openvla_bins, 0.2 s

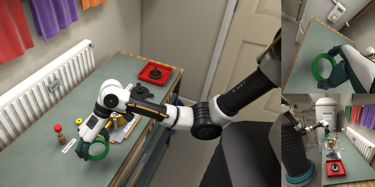R -159 194 762, -2 73 68, -69 48 -54, 84, tips 15 -3 124, 23 97 125, 6 96 125, -10 41 58, -21 40 53. Base. Camera 756, 2 -74 -67

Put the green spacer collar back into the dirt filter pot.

131 105 118 128 127 127 186 128 128 128 128 128 128 128 128 128 128 128 128 128 128 127 128 128 128
